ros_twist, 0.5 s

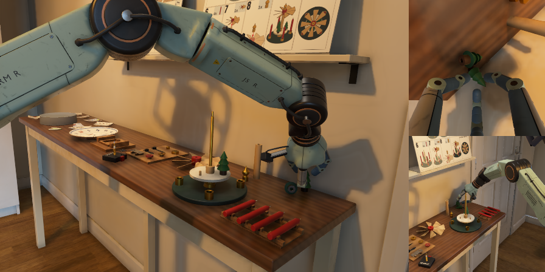R 678 -269 54, 61 22 -76, 72 26 64, 30, tips 0 -22 146, 20 12 147, -20 12 147. Base. Camera -22 -582 305, 71 67 -22, 69 -72 4

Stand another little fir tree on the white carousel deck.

twist: {linear: {x: 0.021, y: 0.008, z: -0.026}, angular: {x: 0.00, y: 0.00, z: 0.00}}
gripper: {position: 0.028}
thumb: {thumb_x: 0.000, thumb_y: 0.004, thumb_z: 0.001}
index: {index_x: -0.005, index_y: -0.003, index_z: 0.000}
middle: {middle_x: 0.004, middle_y: -0.003, middle_z: 0.000}
cmd_vel: {linear: {x: 0.000, y: 0.000}, angular: {z: 0.000}}
